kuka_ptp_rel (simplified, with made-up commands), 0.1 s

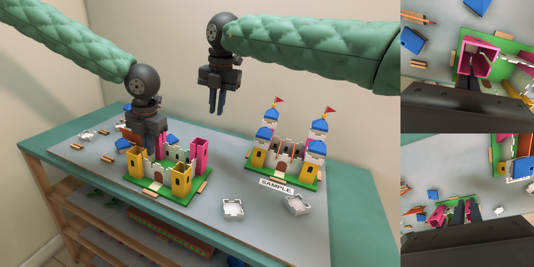R joints 60 17 -77 85 -119 90 63, 790 73 193, 0 0 -100, 1 -100 0, 13. L joints 71 46 -110 105 65 -62 70, 650 221 76, 0 0 -100, 3 -100 0, 2. Torso joints 911. Base. Camera 259 -134 441, 78 37 -51, 46 -89 5

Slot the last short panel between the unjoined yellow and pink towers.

L: GRIP(0.0)
